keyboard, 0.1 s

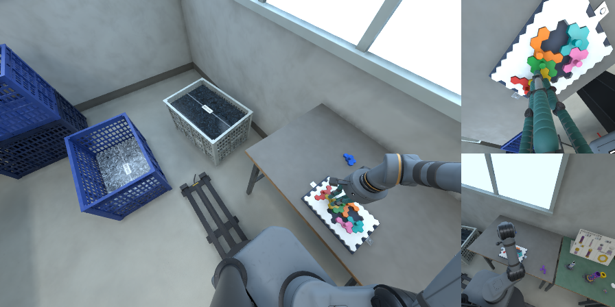R 426 668 171, 0 100 0, 50 0 -86, 19. Base. Camera 1503, 0 86 51, 100 0 0

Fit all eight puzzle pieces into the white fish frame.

> d2 r8 s4 z13
